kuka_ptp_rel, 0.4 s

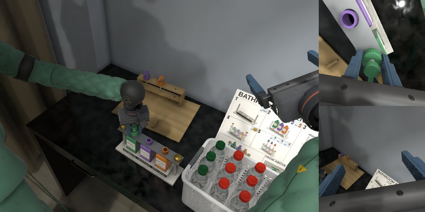R joints 1 36 40 126 -84 78 -55, 582 -511 630, 71 67 -21, 68 -59 43, 110. L joints 34 15 -70 104 37 -100 130, 543 -123 140, 0 0 -100, -83 55 0, 34. Torso joints 910. Base. Camera 129 -574 896, 55 44 -71, 66 -75 5

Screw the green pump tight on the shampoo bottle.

L: PTP_REL {A1 3.44, A2 0.98, A3 -3.88, A4 -0.09, A5 3.18, A6 2.34, A7 -14.94}
L: GRIP(24.6)
